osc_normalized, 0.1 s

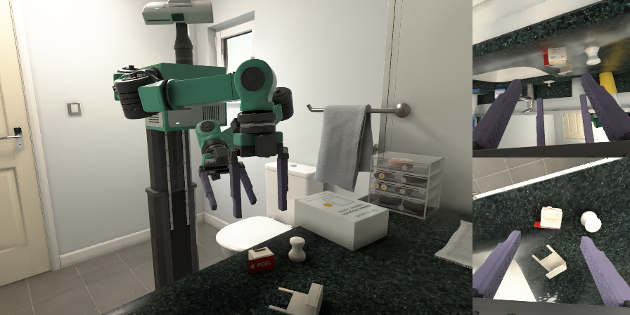R 607 -179 118, 7 -2 -100, 33 94 0, 80. L 496 -154 96, 78 -28 -56, 34 94 0, 80. Camera 973 -536 312, -76 62 -19, 64 77 -2

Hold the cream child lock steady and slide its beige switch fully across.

done
